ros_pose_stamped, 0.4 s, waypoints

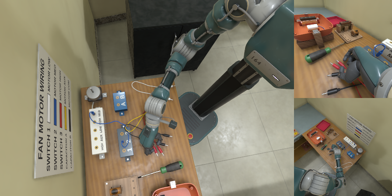R 476 -15 26, -8 50 -86, 99 16 0, 10, tips 18 29 107, 18 65 108, 7 44 74, -10 41 66, -21 39 59. Base. Camera 578 -34 865, -25 -22 -94, -77 64 6
pose: {position: {x: 0.4761, y: -0.0153, z: 0.0256}, orientation: {x: -0.626, y: -0.734, z: -0.170, w: 0.202}}
gripper: {position: 0.0099}
thumb: {thumb_x: 0.0176, thumb_y: 0.0294, thumb_z: 0.1066}
index: {index_x: 0.0178, index_y: 0.0649, index_z: 0.1077}
middle: {middle_x: 0.0066, middle_y: 0.0436, middle_z: 0.0738}
ring: {ring_x: -0.0102, ring_y: 0.0405, ring_z: 0.0655}
little: {little_x: -0.0213, little_y: 0.0394, little_z: 0.0592}
base: {forward: 0.0000, left: 0.0000, turn_left: 0.000}

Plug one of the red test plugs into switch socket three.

pose: {position: {x: 0.4769, y: -0.0150, z: 0.0173}, orientation: {x: -0.627, y: -0.732, z: -0.172, w: 0.202}}
gripper: {position: 0.0104}
thumb: {thumb_x: 0.0177, thumb_y: 0.0295, thumb_z: 0.1066}
index: {index_x: 0.0175, index_y: 0.0650, index_z: 0.1079}
middle: {middle_x: 0.0065, middle_y: 0.0436, middle_z: 0.0737}
ring: {ring_x: -0.0103, ring_y: 0.0406, ring_z: 0.0654}
little: {little_x: -0.0217, little_y: 0.0395, little_z: 0.0587}
base: {forward: -0.0002, left: 0.0000, turn_left: 0.000}
